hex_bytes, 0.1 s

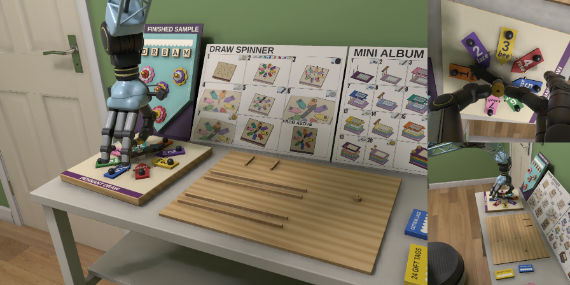R -236 424 1000, -1 100 -2, -41 -2 -91, 22, tips 0 -25 157, 30 100 174, 0 20 160, -30 100 174. Camera 495, -3 40 92, 100 8 0

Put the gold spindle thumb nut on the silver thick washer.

7F67FF814800800800F2C800800800800800800800800800800800800
